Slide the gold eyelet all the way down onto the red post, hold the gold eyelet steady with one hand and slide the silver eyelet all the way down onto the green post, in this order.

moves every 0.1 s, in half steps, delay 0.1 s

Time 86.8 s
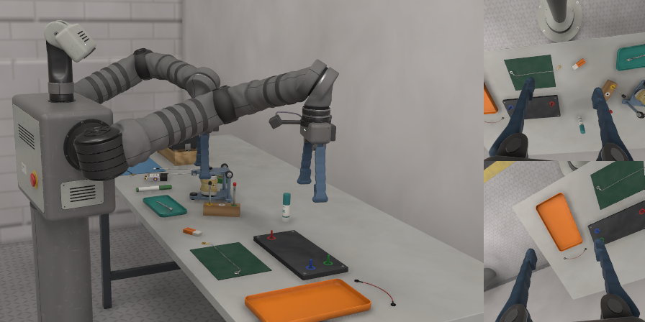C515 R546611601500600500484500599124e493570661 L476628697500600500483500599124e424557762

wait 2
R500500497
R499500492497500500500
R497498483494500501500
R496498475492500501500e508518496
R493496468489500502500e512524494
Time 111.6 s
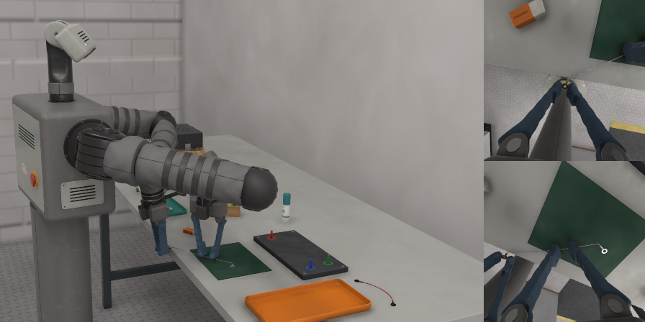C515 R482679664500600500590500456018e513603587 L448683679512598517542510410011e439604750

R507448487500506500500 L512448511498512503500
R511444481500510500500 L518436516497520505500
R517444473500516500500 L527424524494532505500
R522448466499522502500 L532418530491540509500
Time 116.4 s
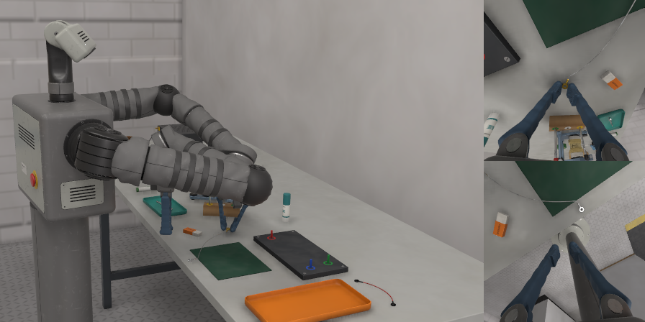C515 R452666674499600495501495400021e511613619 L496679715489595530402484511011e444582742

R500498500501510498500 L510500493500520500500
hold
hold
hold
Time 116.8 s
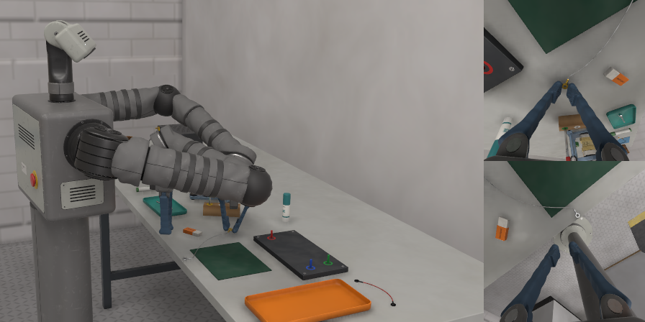C515 R452666674500600496497496400021e511613619 L498679714491595531403484520011e444582741

hold
hold
hold
hold
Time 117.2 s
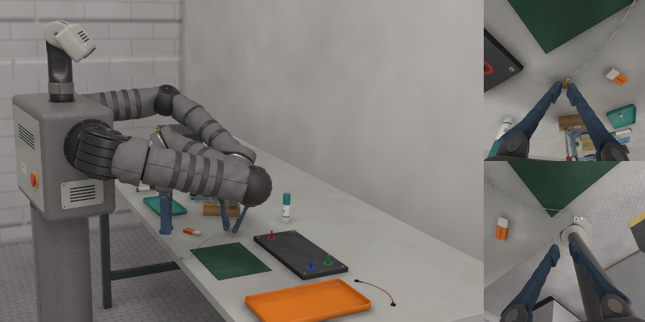C515 R452666674500600496497496400021e511613619 L498679714491595531403484520011e444582741

hold
hold
hold
hold
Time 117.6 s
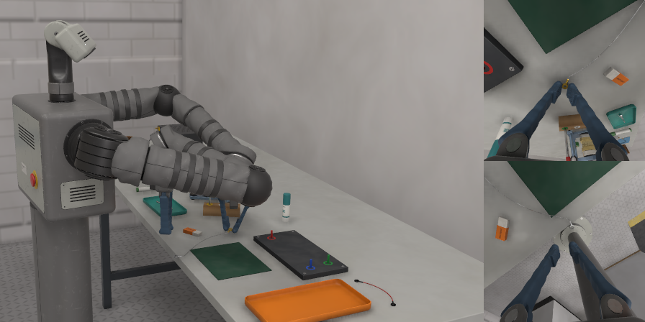C515 R452666674500600496497496400021e511613619 L498679714491595531403484520011e444582741

hold
hold
hold
hold
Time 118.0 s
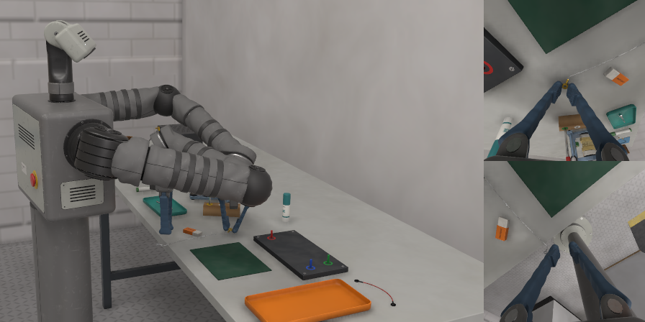C515 R452666674500600496497496400021e511613619 L498679714491595531403484520011e444582741

hold
R492502511502506497500
R481502523507512493500
R467502543512520487500e486486571
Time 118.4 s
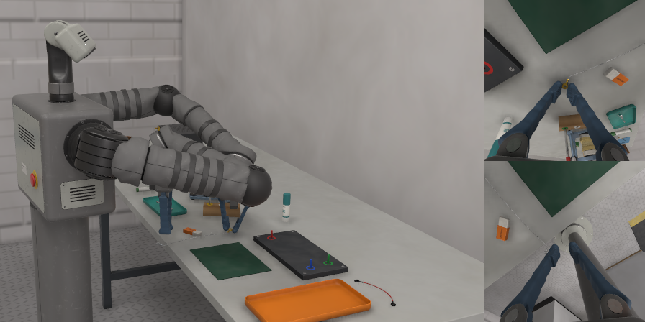C515 R450666675501600497493497400021e511614622 L498679714491595531403484520011e444582741

R456500555516526482500e481466599
R450500563515528479500e470448621
R450502563515528479500e460444624
R460502553513524482500e459446606
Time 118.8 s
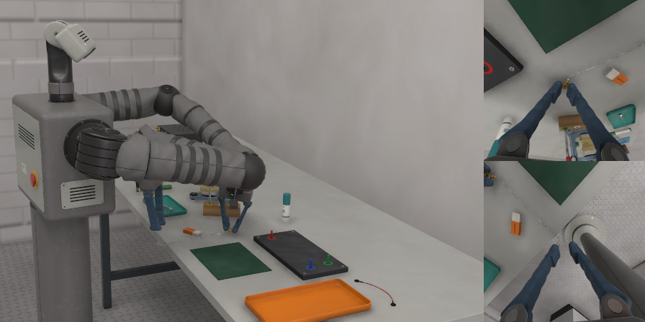C515 R442666686514599505478508403021e506606642 L498679714491595531403484520011e444582741

R469500540509518487500e465454580
R483500520505510493500e479470544
R491500509502504497500e490488517
Re498498503
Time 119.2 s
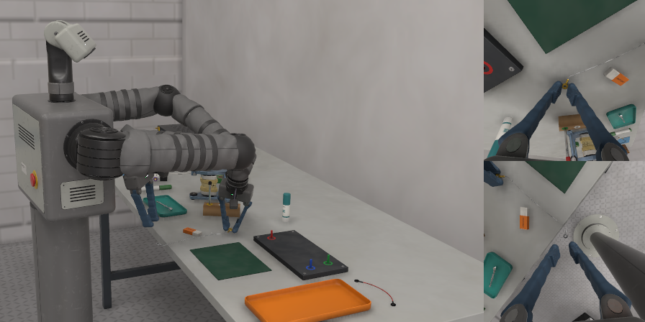C515 R438666691521597507470514405021e501600652 L498679714491595531403484520011e444582741

hold
hold
R504516498505504503500
R507534497509508504500
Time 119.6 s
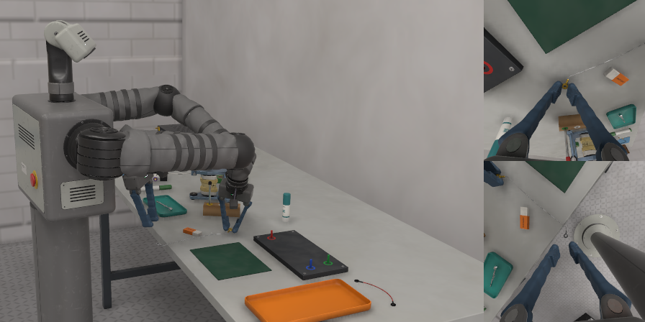C515 R438667691521597508470514406021e501600652 L498679714491595531403485520011e444582741

R511554495514510505500
R511562498515510503500
R510554497510508503500
R507538500506504502500
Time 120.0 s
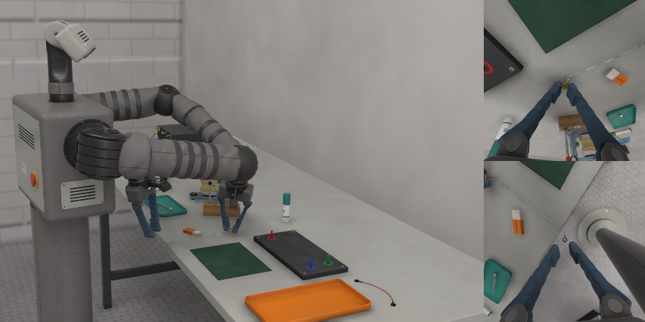C515 R440677690519597514463521409021e503609646 L498679714491595531403485520011e444582741

R503520502
hold
hold
hold
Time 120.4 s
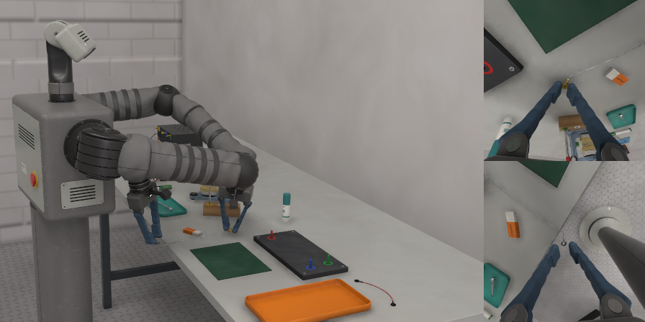C515 R441680690519597515463521410021e504611644 L498679714491595531403484520011e444582741

R503504500
R504510501
R506518502
R505520503
R503520502
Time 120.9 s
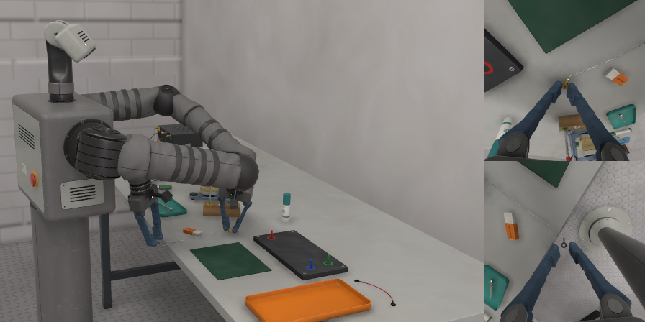C515 R441682691519597515463521410021e504612643 L498679714491595531403484520011e444582741

R503516502e500498500
R502510501e500492503
hold
hold
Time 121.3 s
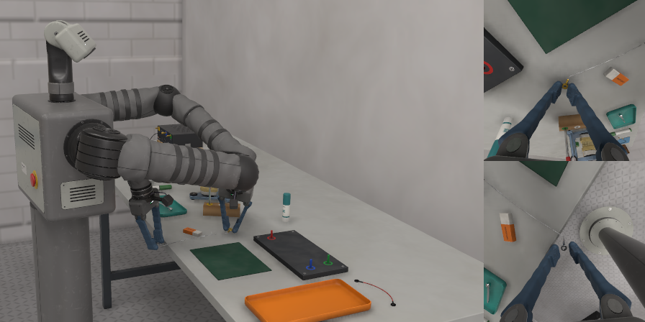C515 R442684691519597515463522410021e504612644 L498679714491595531403484520011e444582741

hold
R500500500500500500479
hold
hold
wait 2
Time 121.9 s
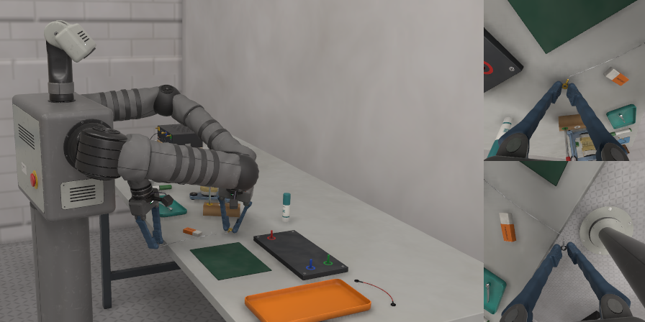C515 R442684691519597515463522410012e504612644 L498679714491595531403484520011e444582741

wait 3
R502488497 L502492501
R506476495500496500500 L503482502498498499500
R519460487499490502500 L509470504498490499500
R532450479498484503500 L513462507496482499500
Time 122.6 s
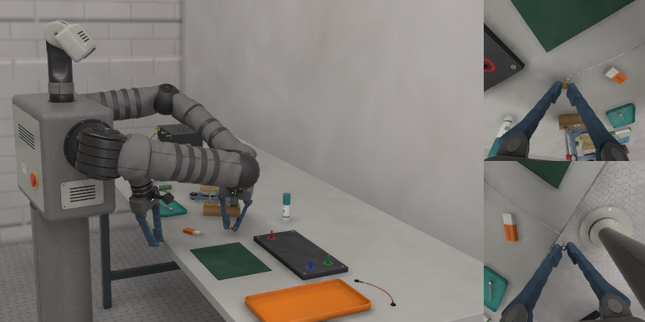C515 R443681690518597516465521409012e505609642 L498676714491595530403485518011e444581742

R551444463495476504500 L522458511494472498500
R568442453495468504500 L528458513492464497500
R583448442492462504500 L531462515492456497500
R594454437492456504500 L534468514491452496500
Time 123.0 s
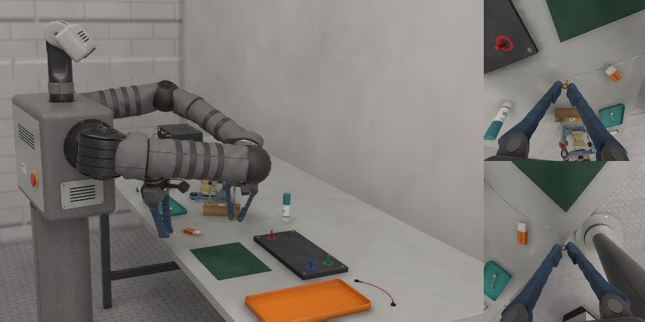C515 R454671682513598516482518403012e513600623 L503668716487596524401487498011e444579742

R603466436492454504500 L534476514492448494500
R609476438492452504500 L532484510493446493500
R615486439490452503500 L530492507495446494500
R617494443490450500500 L529496504496446492500
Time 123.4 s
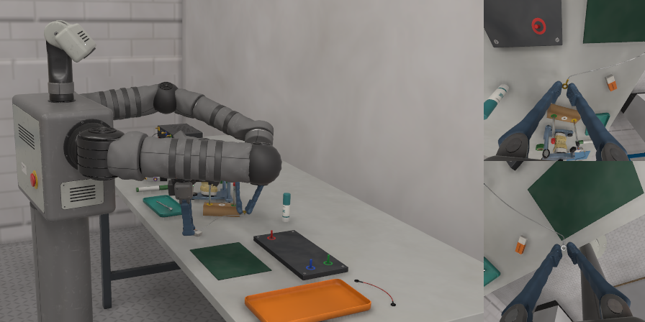C515 R473666671506599514510513401012e515592592 L509665718484598514406490466011e444581741

R620498446490450500500 L527500500496446492500
R622500450491450499500 L525500496496446492500
R624500454491450499500 L523502492496446492500
R623500458492450497500e482474450 L521500488499444492500
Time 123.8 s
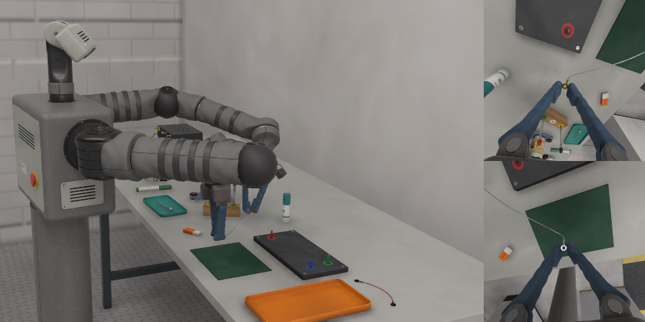C515 R495665662501600509540508409012e511588575 L513665718485599506423492437011e445584739

R626500462492450497500 L520502482499444492500
R628500466493450495500 L521500478500444493500
R630500470493450495500 L521500474500446493500
R631500475493450495500 L522500469500446493500
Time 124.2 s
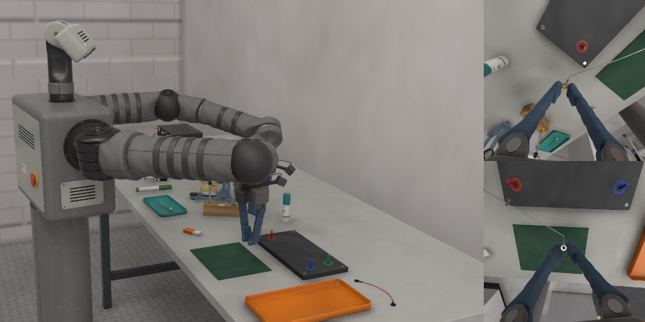C515 R518665655500600506566504425012e509584570 L517665714488599501449495414011e446586738

R630500480495450494500 L523502465499444494500
R631502485495448494500 L523504460501444496500
R631506488496448492500 L524506456501442496500
R629510491497448493500 L525508451502444497500
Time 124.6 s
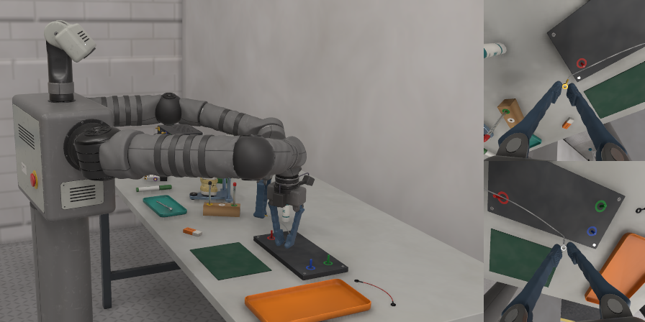C515 R541666652501600503586500449012e510583574 L521666707491600498481496402011e448588733

R620514497497452493500 L527512453501446498500
R606516500499456494500 L525518454501452498500
R585516502499464494500 L522524462501462498500
R560516501499474494500 L515526472501472498500
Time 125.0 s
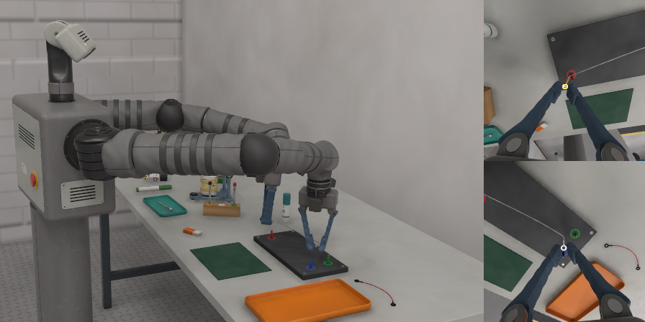C515 R561668652503600503597498474012e513584583 L525668699493600496512497401011e450592723

R538514502500484497500 L511524481501482498500
R522510503500490497500 L507518490501490498500
R510506503 L503510495
hold
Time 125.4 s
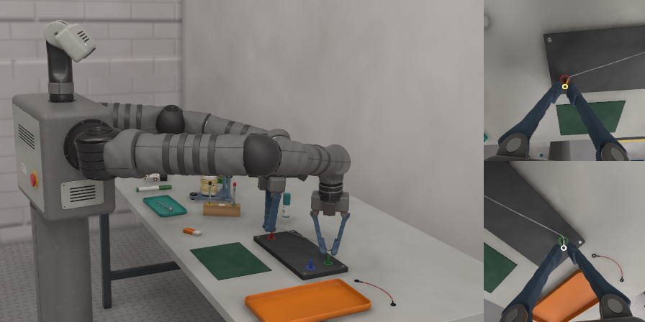C515 R566670652504600503598497482012e513585586 L527672697494600496520498402011e450595719

hold
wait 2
L500502500499498502500
L498504499
L498506499
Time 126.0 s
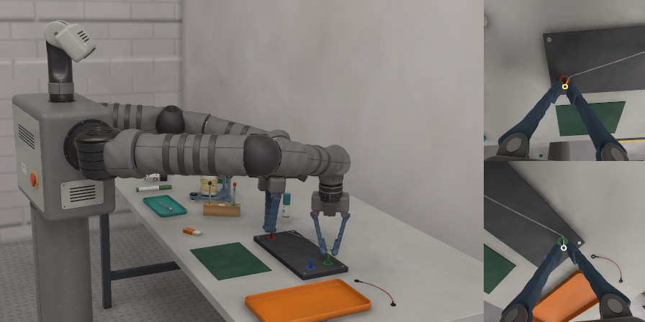C515 R566670652504600503598496482012e514585586 L527672697494600496521497402011e451596718

L498506499
L500506500
L500506500
L500506500
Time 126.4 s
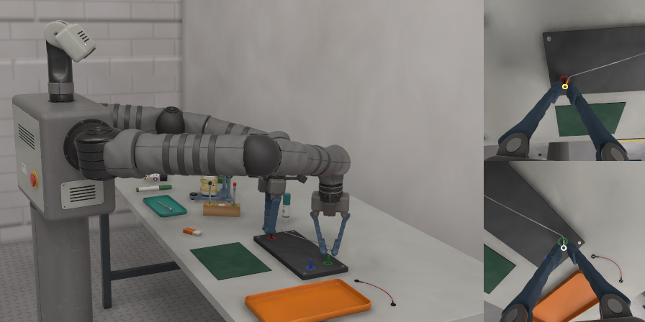C515 R566670652504600503598496482012e514585586 L527673697494600496521497402011e451596718

hold
hold
hold
L498508499
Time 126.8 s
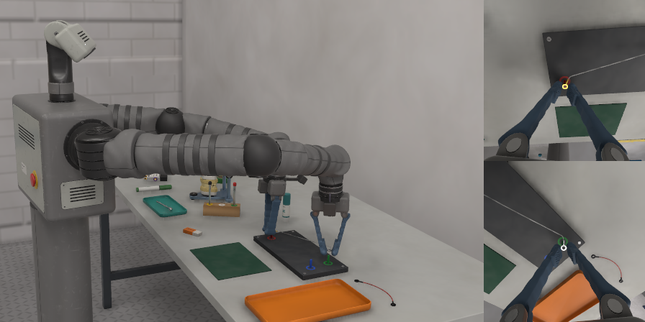C515 R566670652504600503598496482012e514585586 L527674697493600496521497402011e451596718

L498514499
L498520499
L501520498500500500510
L501514498500500500506
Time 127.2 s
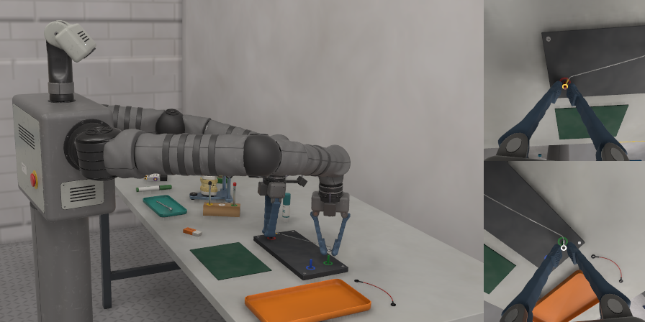C515 R566670652504600503598496482012e514585586 L527677697493600496521497402011e451598717

hold
L498502499
hold
hold
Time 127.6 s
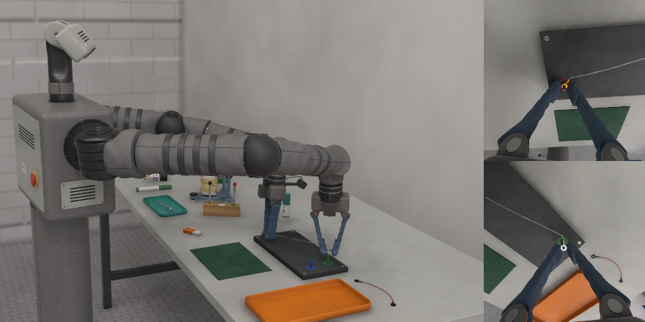C515 R566670652504600503598496482012e514585586 L526678696493600496521497402017e451599717

hold
L502494501
L502490501
L502490501503502500500
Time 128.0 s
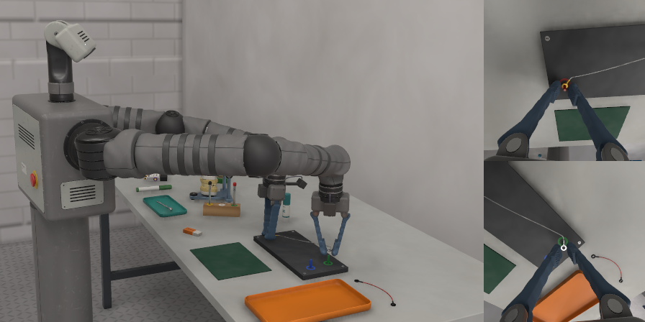C515 R566670652504600503598496482012e514585586 L527677697493600496521497402017e451598717

L502492501504502501500
L500496500504500501500
hold
L500500500
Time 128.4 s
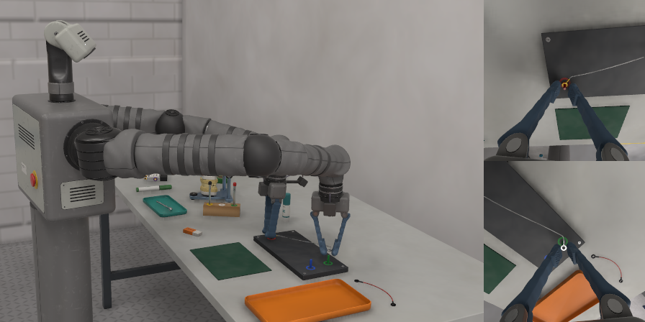C515 R566670652504600503598496482012e514585586 L527676697493600498521499402017e451598716

L500500500502500501491
hold
hold
hold
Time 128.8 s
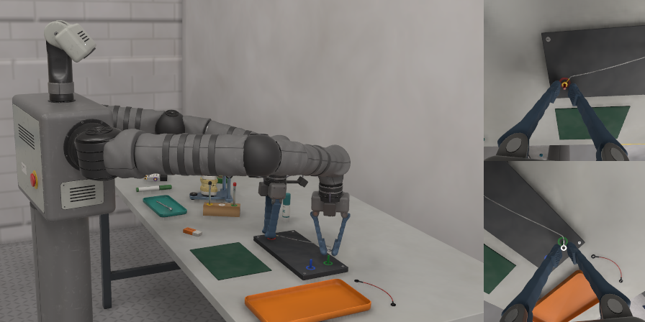C515 R566670652504600503598496482012e514585586 L527676696493600499521500402015e451598715

hold
hold
hold
L500506500
L500510500
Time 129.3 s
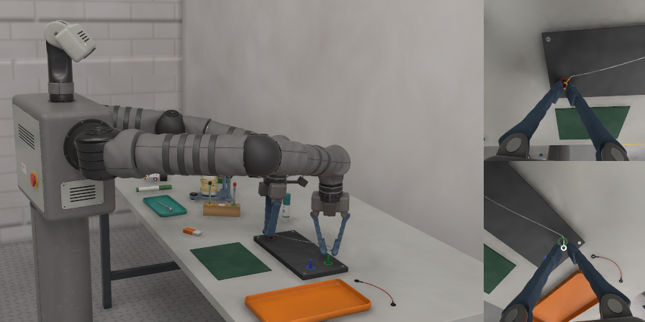C515 R566670652504600503598496482012e514585586 L527676697493600499521500402007e451598715

L500512500
L500510500
R500502500 L500510500
R500504500
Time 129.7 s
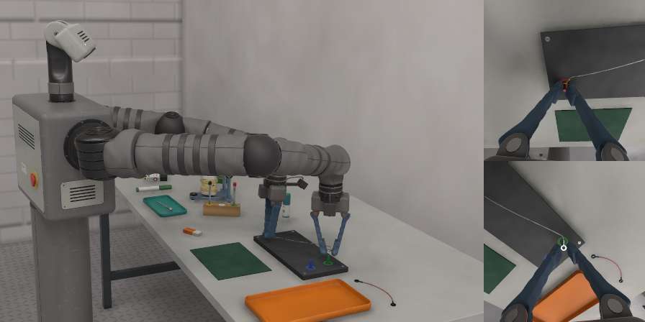C515 R566670652504600503598496482012e514585586 L527678697493600499521500402007e451599714

R498508499502500501500 L500508500
R498510499
R498510499
R500508500
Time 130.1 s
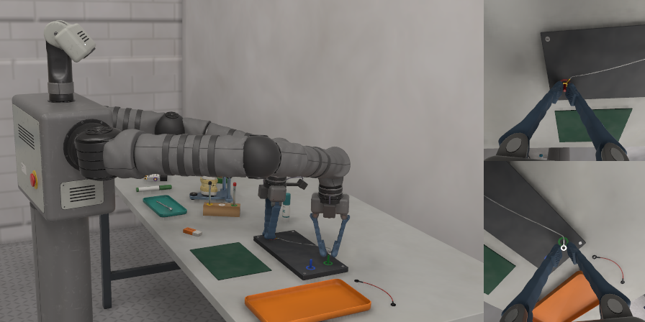C515 R566672652504600503598497482012e514586586 L527678697493600499521500402007e451599714

R500506500
hold
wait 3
R502504501
hold
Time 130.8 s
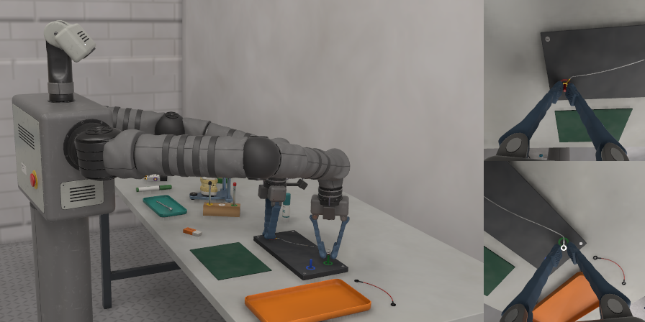C515 R566673652504600504598497482012e514587586 L527678697493600499521500402007e451599714

R500506500
R500506500
R500508500
hold
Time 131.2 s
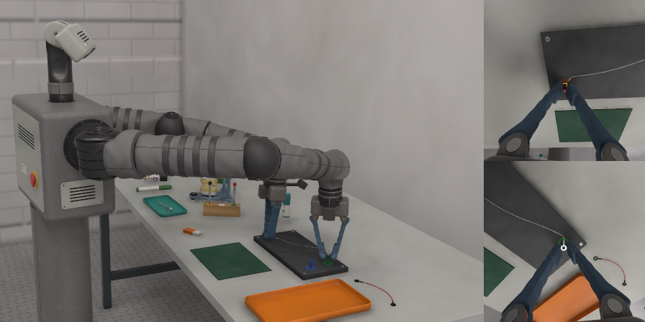C515 R566674652504600504598497482012e514587586 L527678697493600499521500402007e451599714

R500506500
hold
hold
hold
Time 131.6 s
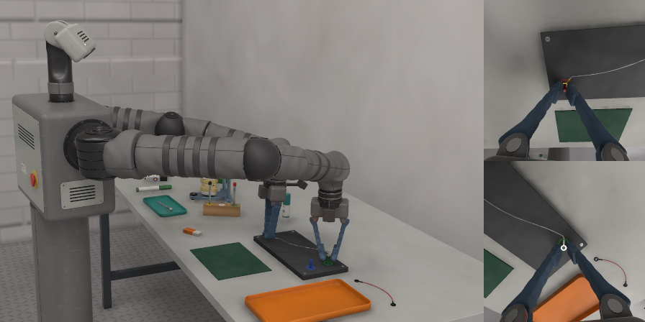C515 R566674652504600504598497482012e514587586 L527678697493600499521500402007e451599714

R500506500
R500512500
R500516500
R500516500500500500510
R500512500500500500506
